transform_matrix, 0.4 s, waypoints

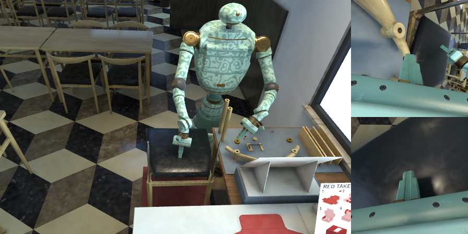R 625 -284 793, 48 -9 -87, -18 -98 1, 0. L 538 85 887, 42 -60 -69, -2 -76 65, 0. Base. Camera 1650 -360 1976, -76 2 -65, -1 100 5
right matrix: 0.856 -0.179 0.485 0.625 -0.152 -0.984 -0.095 -0.284 0.494 0.008 -0.869 0.793; gripper: 0.000
left matrix: 0.909 -0.015 0.417 0.538 0.260 -0.760 -0.596 0.085 0.326 0.650 -0.686 0.887; gripper: 0.000
base: 0.000 0.000 0.000

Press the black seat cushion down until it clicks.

right matrix: 0.857 -0.179 0.484 0.625 -0.153 -0.984 -0.094 -0.287 0.493 0.006 -0.870 0.788
left matrix: 0.909 -0.015 0.417 0.538 0.260 -0.760 -0.596 0.085 0.326 0.650 -0.687 0.887
